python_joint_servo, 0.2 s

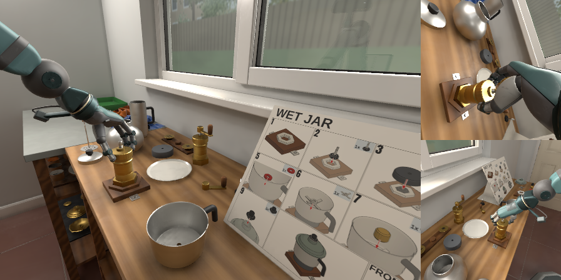R joints -9 12 124 3 -28, 562 74 908, 17 -26 -95, 86 51 2, 54, tips 15 12 124, 24 82 126, 7 81 125. Torso joints 530. Base. Camera 398 -480 1152, 62 70 -36, 75 -66 2
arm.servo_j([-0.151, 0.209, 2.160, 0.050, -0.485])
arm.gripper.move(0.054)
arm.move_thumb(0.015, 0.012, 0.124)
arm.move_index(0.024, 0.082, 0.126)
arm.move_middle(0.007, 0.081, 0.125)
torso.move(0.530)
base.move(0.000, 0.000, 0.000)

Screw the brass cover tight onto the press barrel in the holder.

arm.servo_j([-0.115, 0.227, 2.110, 0.157, -0.023])
arm.gripper.move(0.038)
arm.move_thumb(0.016, 0.026, 0.123)
arm.move_index(0.023, 0.076, 0.125)
arm.move_middle(0.007, 0.075, 0.125)
